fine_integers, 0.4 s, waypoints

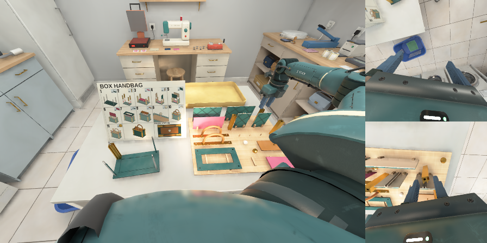R 366 -691 142, -1 0 -100, -18 -98 0, 36. L 476 377 426, 0 0 -100, -61 79 0, 110. Base. Head -29 46. Camera 100 -39 585, 61 -34 -72, -49 -87 0
36564,-69129,14156,31247,-2849,-81,3564,47556,37694,42599,-10179,29698,-66,11000,0,0,0,-5096,8014

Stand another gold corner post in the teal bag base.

36512,-68908,9129,31230,-2735,-57,3564,47567,37698,42580,-10178,29698,-65,11000,0,0,0,-5078,8010
